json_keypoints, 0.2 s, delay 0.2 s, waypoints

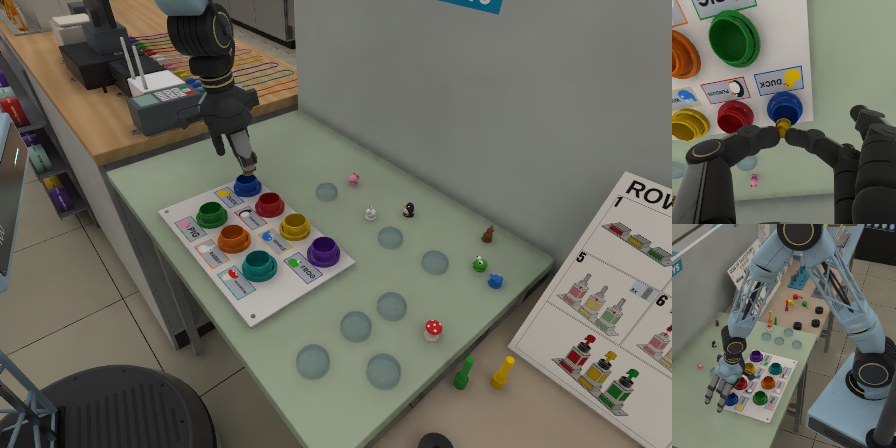R 541 185 78, 14 0 -99, -2 100 0, 5, tips 0 -17 158, 30 95 176, 0 11 161, -30 95 176. Base. Camera 381 -567 548, 35 67 -65, 90 -44 2
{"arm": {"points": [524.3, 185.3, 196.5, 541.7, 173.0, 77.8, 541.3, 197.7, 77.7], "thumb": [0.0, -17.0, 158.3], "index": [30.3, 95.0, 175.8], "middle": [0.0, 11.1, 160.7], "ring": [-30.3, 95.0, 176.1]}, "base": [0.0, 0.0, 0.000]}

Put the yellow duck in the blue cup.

{"arm": {"points": [522.2, 187.9, 190.0, 539.2, 177.8, 71.2, 538.8, 198.3, 71.2], "thumb": [0.0, -11.5, 155.2], "index": [30.3, 95.9, 175.6], "middle": [0.0, 1.7, 155.5], "ring": [-30.3, 95.4, 176.0]}, "base": [-0.3, 0.0, 0.000]}
